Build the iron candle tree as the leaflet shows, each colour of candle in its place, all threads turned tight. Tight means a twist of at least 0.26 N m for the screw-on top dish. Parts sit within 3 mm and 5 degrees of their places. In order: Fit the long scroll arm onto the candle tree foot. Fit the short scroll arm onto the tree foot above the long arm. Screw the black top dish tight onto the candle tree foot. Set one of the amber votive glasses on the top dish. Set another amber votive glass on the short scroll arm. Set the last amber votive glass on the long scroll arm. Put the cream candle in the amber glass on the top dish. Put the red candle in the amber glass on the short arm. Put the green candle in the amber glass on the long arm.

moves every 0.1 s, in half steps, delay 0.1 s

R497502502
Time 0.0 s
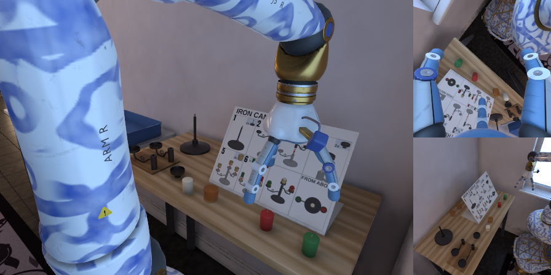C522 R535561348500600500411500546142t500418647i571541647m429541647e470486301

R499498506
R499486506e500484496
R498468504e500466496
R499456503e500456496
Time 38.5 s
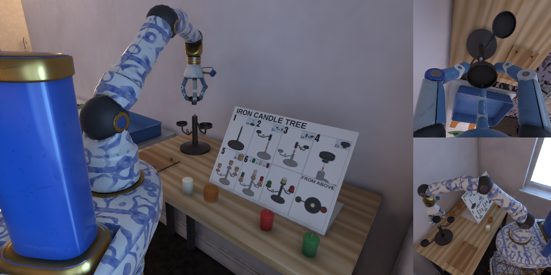C522 R489565532500600501418501442052t500466646i528517646m470518646e462492451

R500538498
R500550498
R497550497
R495540497
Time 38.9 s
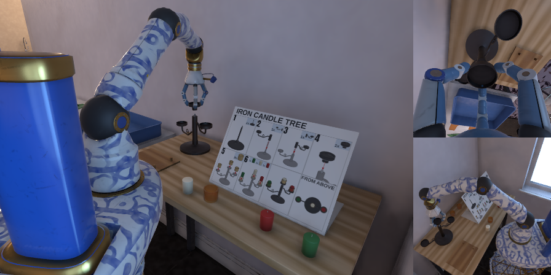C522 R489573532500600500418500442052t500466646i528517646m470518646e463493453

R497528497
R497516497
R497508495
R495504495
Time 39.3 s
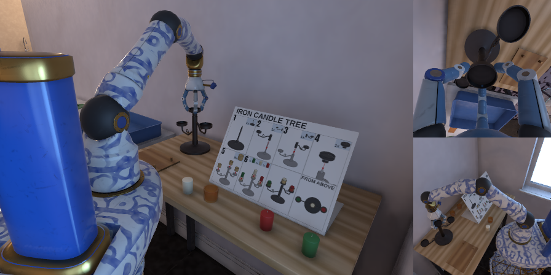C522 R489579533500600501418501442052t500466646i528517646m470518647e464495454

hold
hold
R495502495498548500500
R495502495498598500500
R495504495498620498500
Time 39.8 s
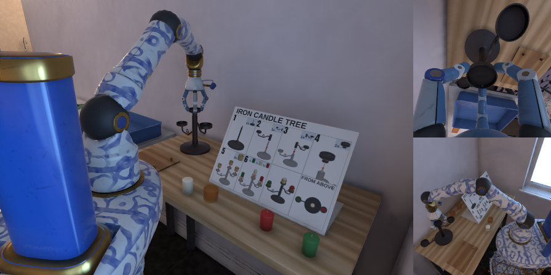C522 R489579533500600500412500453052t500466646i528516646m470518647e463495454

R495502495500622498500
R495502495500620500500
R495502495500620500500
R495504495498622500500
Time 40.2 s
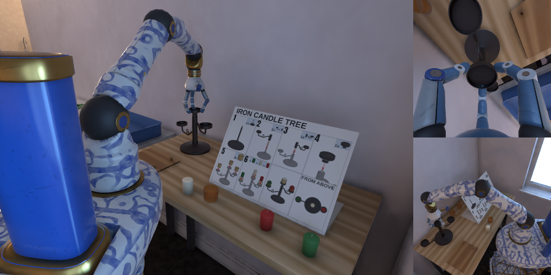C522 R489579532501600500407501538052t500466646i528516646m470518647e458494455

R495502495498622500500
R495502495498620500500
R495502495498620500500
R495502497500620500500i485493495
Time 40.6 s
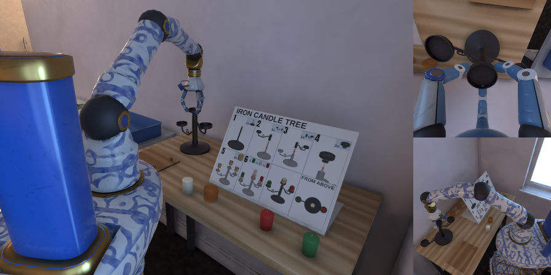C522 R489579532500600499471501596052t500467646i529517646m470519646e454495457

R495502497500620500500
R497502497498620500500
R497504497498622500500
R497504497500622500500
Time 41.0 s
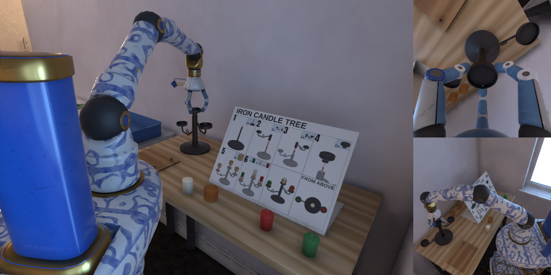C522 R489579533500600499555501584052t500467646i529517646m470519646e450496459

R497502495500622500500
R497502495498620500500
R497502497498620500500e500538527
R497502495500620498500t501512497i484494495m514489495
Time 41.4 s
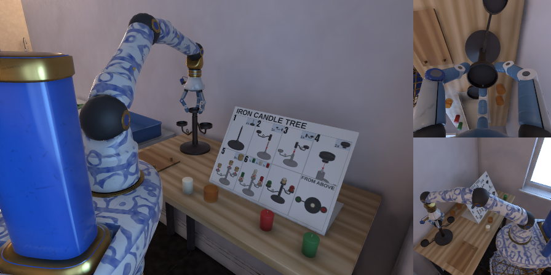C522 R489579533499600499600501510052t500467646i529517646m471519646e446497461

R497502495500620498500
R499502494500620500500t501512496i483494494
R497504495500620500500t501509497i487496496m511492496
R497504495500622500500t500503499i496498499m504498499
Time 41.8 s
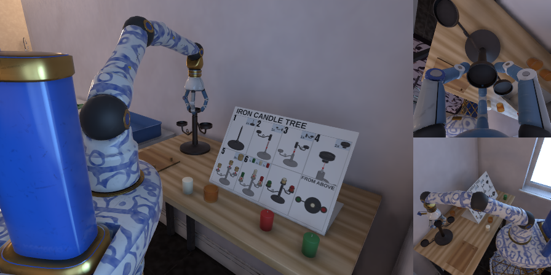C522 R489579533499600500571501430052t500466647i529517646m471518646e441499463

R497504495500612500500t500501500i501500500m500501500
R497504495500572500500t500499500i502501500m499501500
Rt500499500i502502500m499501500
Rt500498500i502502500m498501500
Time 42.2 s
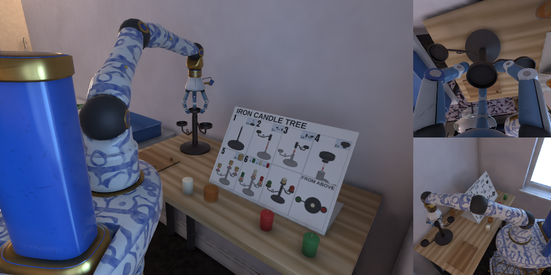C522 R489579533499600501505501400055t500465647i531517646m470519647e437500464

R497500497500500498500t500495500i504503500m495502500
Rt500494500
Rt500496500m497500500
R495500495500492500500t500499500
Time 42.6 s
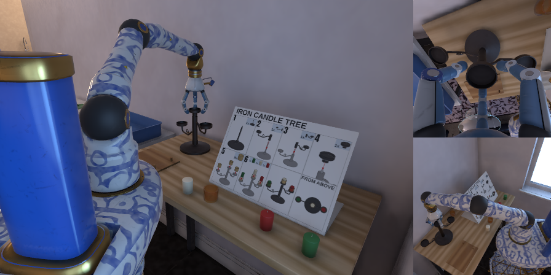C522 R489579533500600501502501400064t500460647i534520646m466521647e437501465

R495500497500452500500
R495502497500410500500
R497502497500388500500
R495500497502382500500
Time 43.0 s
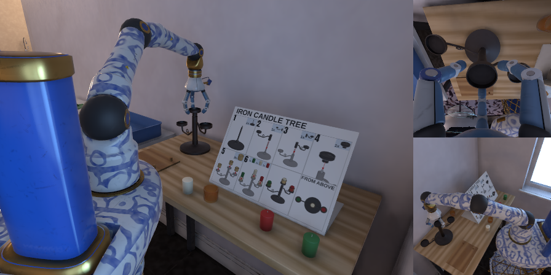C522 R489579533500600500535500406066t500459647i535520646m465520647e439500464

R495498497502382500500
R495500495500384500500
R495502495500384500500
R495500495502384500500
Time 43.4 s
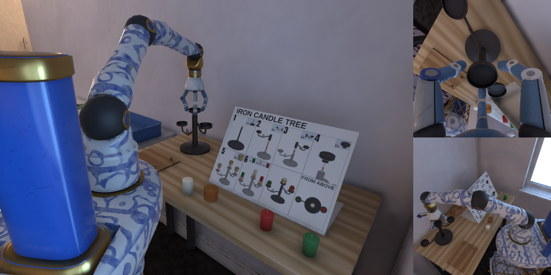C522 R489579533499600499594500465066t500459647i535520646m465520647e443498462

R497500495502384500500
R497500497500382500500
R497502497500382500500
R495502495500384500500e537524510
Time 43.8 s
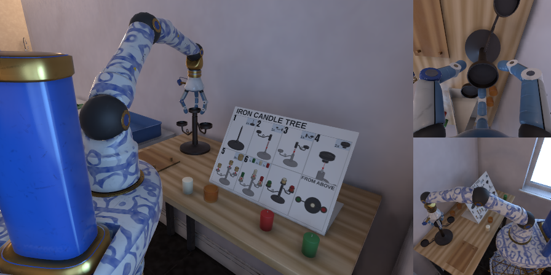C522 R489579533500600499587501548066t500459647i535520646m465520647e448496460

R495500495500384500500
R495500497500382500500
R497502497500384500500
R497502495502384500500
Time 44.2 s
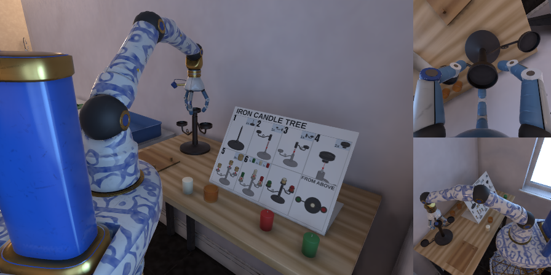C522 R489579533500600499521501598066t500459647i535520646m465520647e451495459

R497500495502384500500
R497500497500384500500
R497500497500384500500
R497502497500384500500
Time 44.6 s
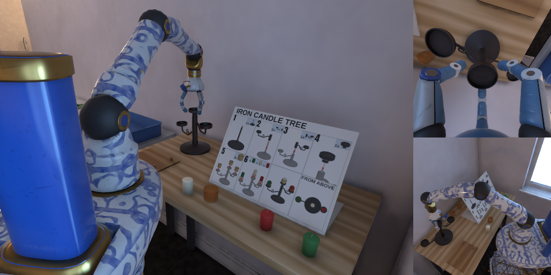C522 R489579532501600499440501580066t500459647i535520646m465520647e456495457

R495500495502384500500
R495500497502382500500
R495500497500382500500
R497502497500384500500t500503500i498499500m502499500
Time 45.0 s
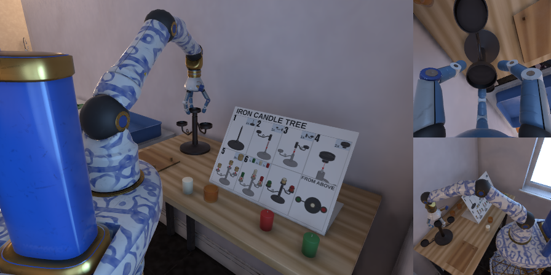C522 R489579532501600500400501506066t500459647i535520646m465520647e460494455

R497502497502384500500t500505500i496498500m504498500
R497502495502392500500t500505500
R495502495500432500500t500505500i496498500m504497500
R495502497500474500500t500502500i496498500m504497500
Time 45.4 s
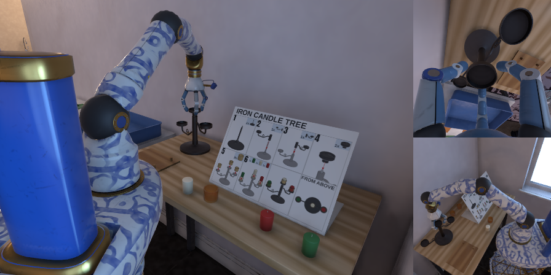C522 R489579532500600500428501430059t500463647i532519646m467519647e465495453

Rt500500499i497498501m501500500
Ri497498501
R495500497500508500500t500504499i498498499m504498499
R495500497500548500500t500510498i492495497m510494497
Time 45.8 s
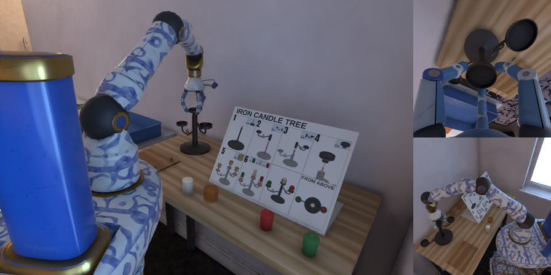C522 R489579532500600500437500422056t500463646i530517647m468518647e466495453

R495502497500592500500t500514497i486492495m516490495
R495502497500614498500t500514497i485492495m515489495
R495500497500616498500
R497502497500618500500
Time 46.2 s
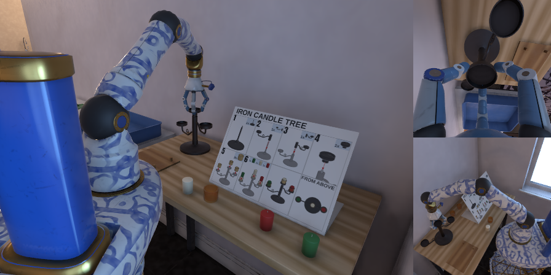C522 R489579533500600500406501467052t500465646i529516646m471518646e463495454

R497502497500618500500i485493495
R497502497498618500500t500512496
R497502497498616500500
R497502495500618500500
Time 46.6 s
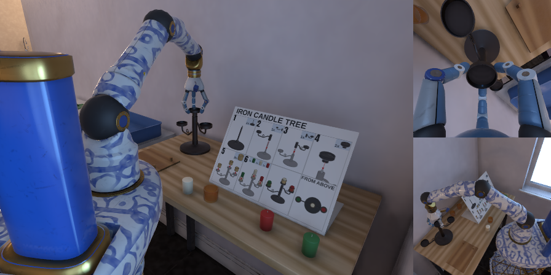C522 R489579533501600500414501550052t500466646i528517646m471518647e458495456

R497502495500618498500
R497502495498618498500t500511497m514488495e494534528
R497502497498618500500
R497502495500618500500
